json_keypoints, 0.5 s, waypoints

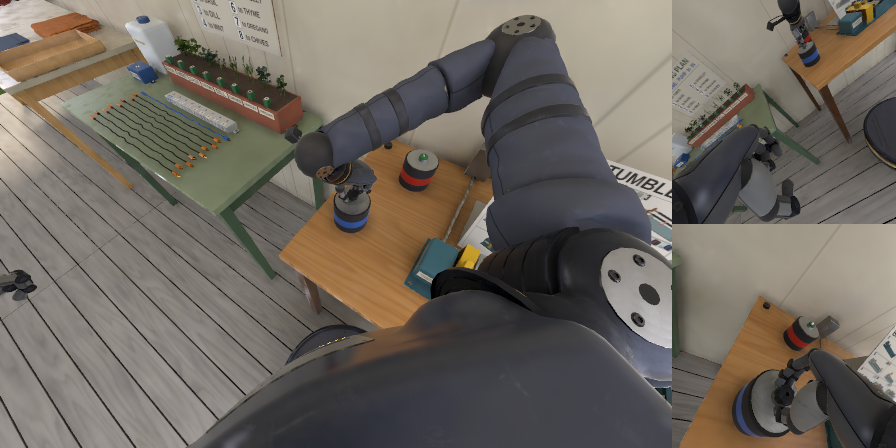R 431 -221 957, 0 0 -100, 27 -96 0, 24, tips 10 27 123, 24 61 125, 6 69 125, -10 40 59, -22 39 53. L 390 402 1040, 0 0 -100, -50 86 0, 21, tips 17 -22 106, 17 -73 107, 6 -43 74, -10 -40 66, -22 -39 59. Base. Camera 113 -29 1408, 47 -22 -85, -43 -90 0
{"right": {"points": [431.0, -221.0, 1077.4, 425.2, -200.4, 957.3, 437.1, -242.4, 957.5], "thumb": [9.7, 26.7, 123.4], "index": [23.9, 61.4, 124.6], "middle": [5.9, 69.4, 125.0], "ring": [-9.7, 39.9, 58.7], "little": [-21.5, 38.7, 53.2]}, "left": {"points": [389.9, 401.6, 1160.1, 379.5, 419.6, 1040.1, 400.4, 383.7, 1040.1], "thumb": [16.9, -21.5, 106.1], "index": [17.0, -72.7, 107.2], "middle": [6.5, -43.3, 74.4], "ring": [-9.8, -40.2, 65.9], "little": [-21.5, -38.7, 59.1]}, "base": [0.0, 0.0, 0.000]}

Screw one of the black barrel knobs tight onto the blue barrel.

{"right": {"points": [430.6, -221.3, 1076.0, 412.0, -196.7, 956.1, 448.9, -245.2, 955.9], "thumb": [13.9, 19.0, 124.0], "index": [23.9, 74.5, 125.7], "middle": [6.0, 74.9, 125.1], "ring": [-9.7, 40.4, 63.8], "little": [-21.5, 39.7, 57.2]}, "left": {"points": [389.5, 401.3, 1160.4, 379.2, 419.3, 1040.4, 400.1, 383.4, 1040.4], "thumb": [16.3, -20.9, 106.4], "index": [17.2, -73.4, 107.6], "middle": [6.5, -43.3, 74.5], "ring": [-9.8, -40.2, 65.8], "little": [-21.3, -38.8, 59.1]}, "base": [0.1, 0.0, 0.000]}
